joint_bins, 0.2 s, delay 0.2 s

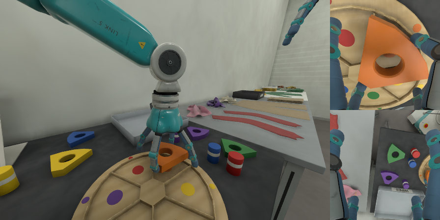R joints 92 80 -55 92 108 -115 -51, 436 -385 349, 0 0 -100, 0 100 0, 126, tips 0 -73 123, 72 0 123, 0 72 123, -72 0 123. L joints 108 17 -104 87 -71 61 56, 411 -21 57, 0 2 -100, 90 -44 -1, 84, tips 0 51 123, 75 0 122, 0 -46 123, -76 0 122. Torso joints 402. Base. Camera 170 -6 242, 96 -6 -27, -7 -100 0

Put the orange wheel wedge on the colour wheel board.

128 128 128 128 128 128 128 255 128 128 128 128 128 128 128 128 128 128 128 128 128 128 128 127 128 128 128 140 128 128 128 128 128 128 128 128 128 128 128 128 128 128 128 128
